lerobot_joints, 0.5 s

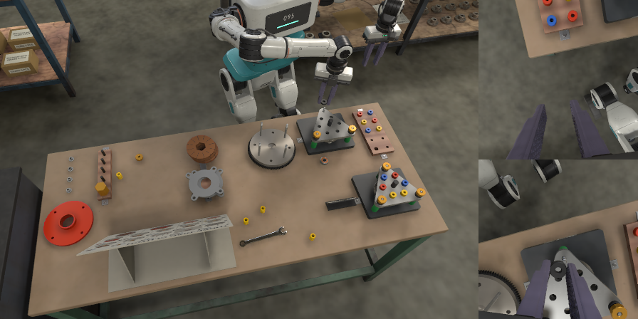R joints 112 8 -103 85 -67 83 112, 443 14 145, -1 -1 -100, 63 78 -1, 25. L joints 93 69 -74 122 -79 105 -144, 360 300 163, 0 0 -100, -33 -95 0, 37. Torso joints 300. Base. Camera 1119 -705 1157, -48 24 -84, 45 89 0
{"right_j1.pos": 111.6, "right_j2.pos": 7.8, "right_j3.pos": -103.0, "right_j4.pos": 84.6, "right_j5.pos": -67.2, "right_j6.pos": 83.3, "right_j7.pos": 112.0, "right_grip.pos": 19, "left_j1.pos": 93.3, "left_j2.pos": 69.2, "left_j3.pos": -73.8, "left_j4.pos": 122.4, "left_j5.pos": -78.5, "left_j6.pos": 105.4, "left_j7.pos": -144.1, "left_grip.pos": 29, "t1.pos": 300.0, "forward.pos": 0.0, "left.pos": 0.0, "turn_left.pos": 0.0}

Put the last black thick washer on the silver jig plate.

{"right_j1.pos": 110.1, "right_j2.pos": 6.2, "right_j3.pos": -103.8, "right_j4.pos": 83.2, "right_j5.pos": -68.5, "right_j6.pos": 81.8, "right_j7.pos": 112.0, "right_grip.pos": 0, "left_j1.pos": 93.2, "left_j2.pos": 69.3, "left_j3.pos": -73.8, "left_j4.pos": 122.3, "left_j5.pos": -78.5, "left_j6.pos": 105.3, "left_j7.pos": -144.2, "left_grip.pos": 29, "t1.pos": 300.0, "forward.pos": 0.3, "left.pos": -0.1, "turn_left.pos": 0.0}
